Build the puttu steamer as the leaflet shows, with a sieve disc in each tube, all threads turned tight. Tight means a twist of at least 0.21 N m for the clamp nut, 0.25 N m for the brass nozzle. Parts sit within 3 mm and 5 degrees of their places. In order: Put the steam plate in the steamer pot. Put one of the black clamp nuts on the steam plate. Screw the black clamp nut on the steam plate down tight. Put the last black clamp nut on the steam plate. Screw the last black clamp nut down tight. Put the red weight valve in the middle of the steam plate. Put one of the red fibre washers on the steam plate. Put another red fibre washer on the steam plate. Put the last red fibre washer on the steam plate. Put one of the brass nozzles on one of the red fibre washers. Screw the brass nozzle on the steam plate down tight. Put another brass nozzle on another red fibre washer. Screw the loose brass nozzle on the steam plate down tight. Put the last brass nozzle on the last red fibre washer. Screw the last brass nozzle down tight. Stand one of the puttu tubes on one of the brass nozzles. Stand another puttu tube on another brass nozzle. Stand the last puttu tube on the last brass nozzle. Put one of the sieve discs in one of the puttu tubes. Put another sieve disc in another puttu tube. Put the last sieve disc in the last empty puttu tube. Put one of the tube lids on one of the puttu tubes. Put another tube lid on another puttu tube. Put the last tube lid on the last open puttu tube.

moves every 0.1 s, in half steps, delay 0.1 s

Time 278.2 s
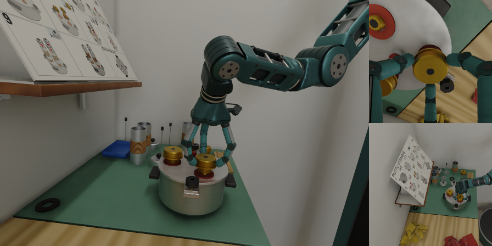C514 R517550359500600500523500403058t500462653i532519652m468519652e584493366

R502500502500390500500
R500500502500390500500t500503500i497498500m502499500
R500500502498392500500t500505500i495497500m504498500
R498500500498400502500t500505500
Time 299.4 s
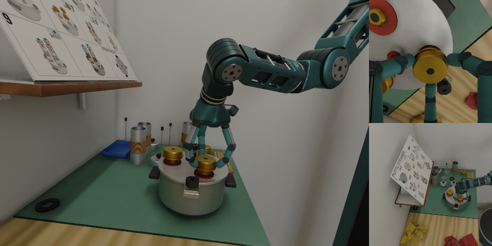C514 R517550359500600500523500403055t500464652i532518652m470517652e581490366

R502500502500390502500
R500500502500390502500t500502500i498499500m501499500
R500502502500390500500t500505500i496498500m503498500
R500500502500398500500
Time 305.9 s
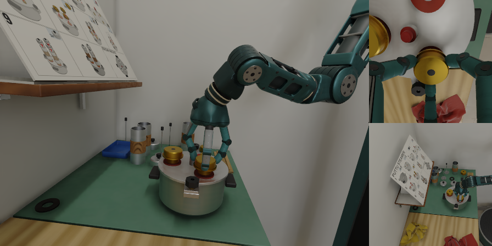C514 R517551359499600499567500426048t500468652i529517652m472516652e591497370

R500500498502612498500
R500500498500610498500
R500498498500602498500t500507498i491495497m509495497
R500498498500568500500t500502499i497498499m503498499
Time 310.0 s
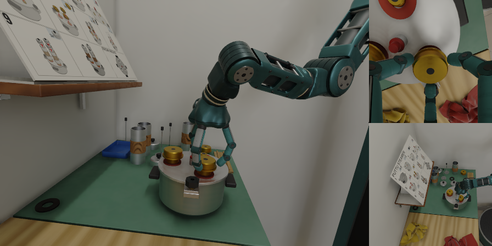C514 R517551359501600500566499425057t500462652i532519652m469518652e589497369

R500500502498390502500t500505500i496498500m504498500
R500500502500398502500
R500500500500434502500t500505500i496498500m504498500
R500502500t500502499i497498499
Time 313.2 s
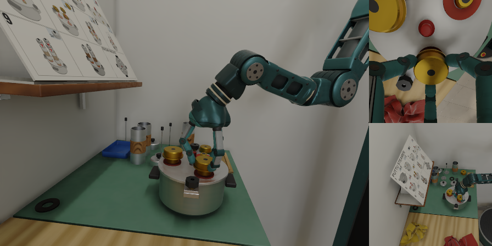C514 R517551359500600500596500473048t500468652i529517652m472516652e596501374

R500500498500606500500m512493496
R500500498500610500500
R500500498500610500500
R500500498500610500500
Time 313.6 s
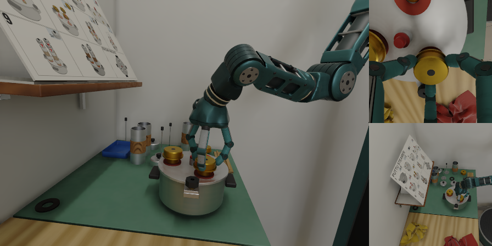C514 R517551359499600499551500414048t500468652i529517652m472516652e588496368

R500498498502610498500
R500498498502604498500
R500498498502568498500
R500498498500528500500
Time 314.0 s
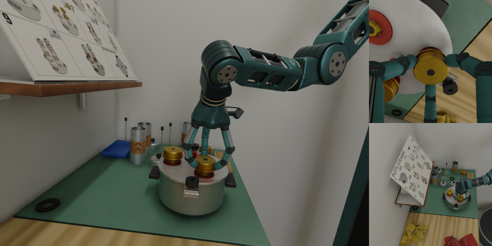C514 R517551359500600501487501401048t500468652i529517652m472516652e576487364

hold
hold
Rt500508497i491495497m508495497
R500498498500502498500t500503499i497498499m503498499
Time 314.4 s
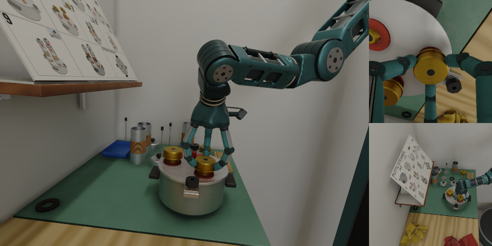C514 R517551359499600500485500401048t500468652i529517652m472516652e576486364

R500498498500500498500t500499500i501500500m499500500
R500498498500492500500t500499500i501501500m499501500
R500500498498456500500t500498500i502501500m498501500
R500500500498416500500t500498500i502501500m498501500
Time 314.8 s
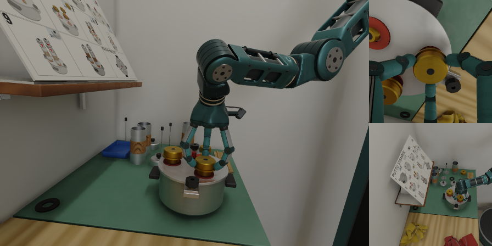C514 R517551359500600500496500400053t500465653i531518652m471517652e578488365

R502500500500394500500t500497500i503502500m497502500
R502500502500390502500i501501500
R502502502500390500500m498501500
R500502502500390500500t500504500i498499500m502499500
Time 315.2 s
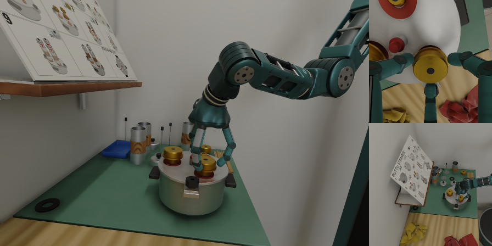C514 R517551359501600499566499425058t500462653i533519652m468518652e590497369

R500500500500392502500t500506500i496498500m504498500
R500500502500400502500
R500500502500434502500t500504500i499500500m504498500
R500500502498472500500t500503499i497498499
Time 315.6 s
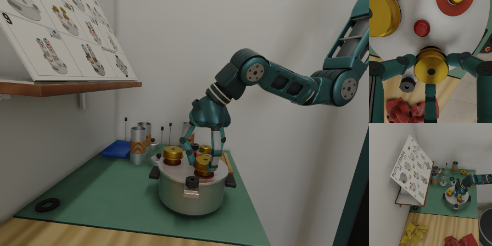C514 R517551359500600500598500481051t500467653i531518652m471517652e597501374

Rt500506498i492496498m507496498
R500502500500508500500t500510497i487493496m512493496
R500502500500544500500t500510497
R502500500500584500500m512493496
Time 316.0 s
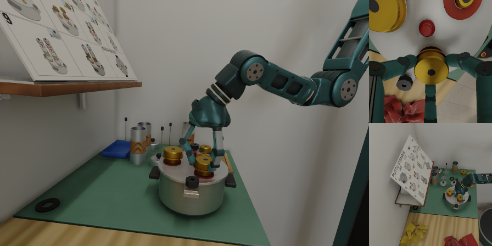C514 R517551359500600500598500479049t500469652i529517652m472516652e597501375

R502500500500606500500
R500500500502610500500
R500500498502610498500
R500500498500610498500
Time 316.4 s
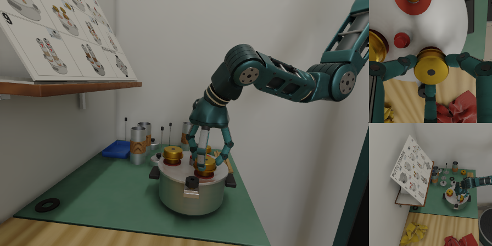C514 R517551359500600500551500414048t500468652i529517652m472516652e588495368

R500500498500612500500
R500500498500604500500t500507498i492495498m508495497
R500500498502568498500t500502499i497498499m503498499
R500500498500528498500t500499500i501500500m499500500
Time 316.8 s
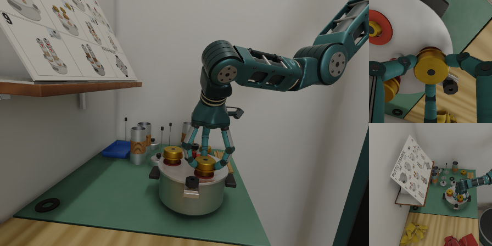C514 R517551360499600500487500401049t500468652i530517652m472516652e576487365

Rt500499500i501501500m499501500
R502500498500492498500t500499500i502501500m498501500
R502500498500454498500t500498500i502501500m498501500
R500500498500416500500t500496500i503502500m497502500
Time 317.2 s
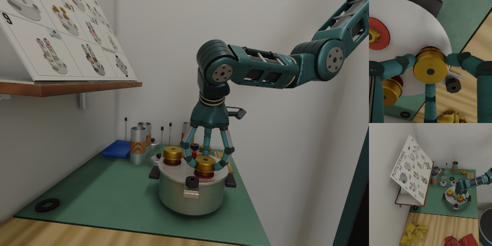C514 R517551359500600500489500401053t500465653i531518652m471517652e576486364

R502500500500396500500i501501500
R502500502500390500500
R502500502500390500500m498501500
R500500502498390502500t500503500i498499500m502499500
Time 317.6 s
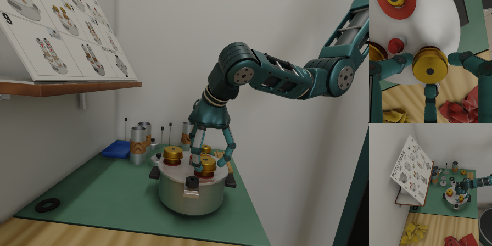C514 R517551359501600500566499425059t500462653i533519652m468519652e590497369

R500500502498392502500t500506500i496498500m504498500
R500500502500398502500
R498500500500434502500t500505500i496498500m504498500
R500500500500472500500t500501500i499499500m503498500
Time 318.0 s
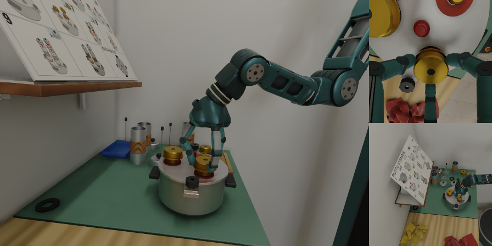C514 R517551359500600500598500481051t500467653i530518653m471517652e597501375

Rt500504499i495497499m505497499
R500502500500506500500t500508497i490494497m509495497
R500502502498534500500t500511496i486492495m512493495
R500500500500562500500
